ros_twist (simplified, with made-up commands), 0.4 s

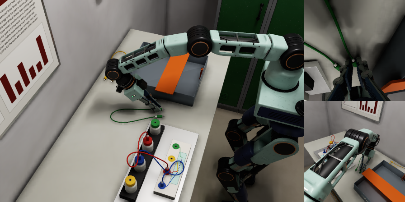R 509 176 24, -59 -19 -79, 30 -95 0, 11. Base. Camera 218 1066 1105, 22 -63 -74, -94 -33 0

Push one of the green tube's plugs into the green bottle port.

twist: {linear: {x: -0.001, y: 0.005, z: 0.044}, angular: {x: 0.01, y: -0.01, z: 0.00}}
gripper: {position: 0.000}
cmd_vel: {linear: {x: 0.000, y: 0.000}, angular: {z: 0.000}}
